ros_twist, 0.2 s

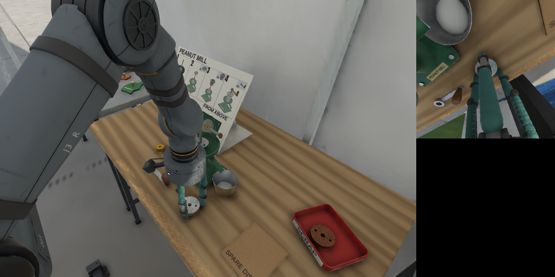R 457 0 15, 0 0 -100, 8 -100 0, 56. Base. Camera 252 -338 573, 49 60 -63, 77 -64 -1

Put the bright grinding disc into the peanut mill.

twist: {linear: {x: 0.008, y: 0.009, z: 0.136}, angular: {x: 0.00, y: 0.00, z: -0.17}}
gripper: {position: 0.048}
cmd_vel: {linear: {x: 0.000, y: 0.000}, angular: {z: 0.00}}
